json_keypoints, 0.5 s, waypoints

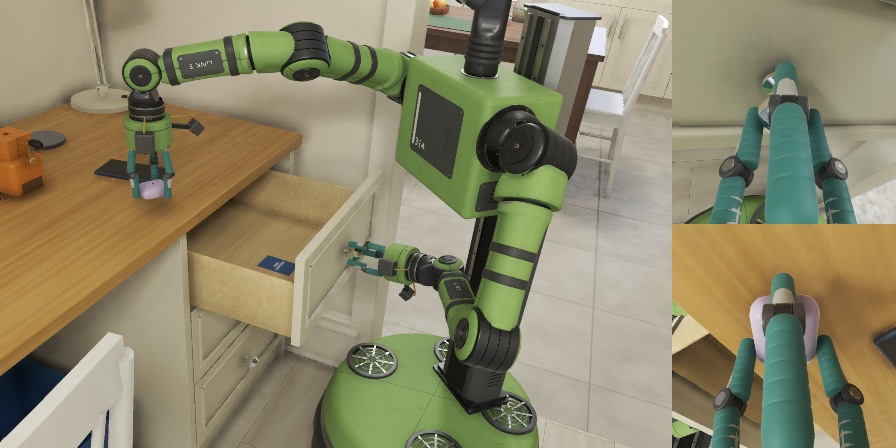R 618 -188 803, 0 0 -100, 71 -71 0, 52. L 195 -125 620, 49 -85 -21, -54 -48 69, 34. Camera 746 907 1347, -38 -79 -49, -92 39 8
{"right": {"points": [618.7, -188.4, 922.6, 592.9, -162.6, 802.7, 644.1, -213.6, 802.6]}, "left": {"points": [136.8, -23.1, 644.2, 180.6, -137.9, 638.2, 209.7, -112.2, 600.9]}}

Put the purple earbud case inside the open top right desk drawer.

{"right": {"points": [444.9, -320.6, 924.2, 434.7, -262.4, 815.6, 470.0, -308.3, 803.8]}, "left": {"points": [134.3, -21.6, 644.0, 187.4, -128.1, 625.5, 198.2, -118.4, 611.7]}}
